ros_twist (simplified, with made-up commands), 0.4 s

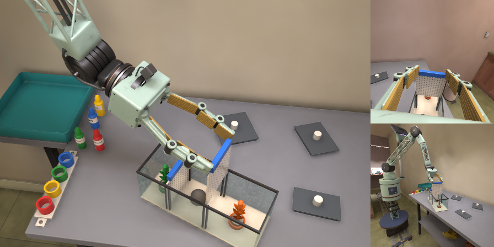R 825 288 1061, 87 -36 -34, -38 -92 -1, 93. Base. Camera 830 -215 1653, -9 69 -72, 99 13 0

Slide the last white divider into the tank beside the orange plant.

twist: {linear: {x: 0.000, y: -0.002, z: -0.126}, angular: {x: 0.00, y: 0.02, z: 0.00}}
gripper: {position: 0.084}
cmd_vel: {linear: {x: 0.000, y: 0.000}, angular: {z: 0.000}}
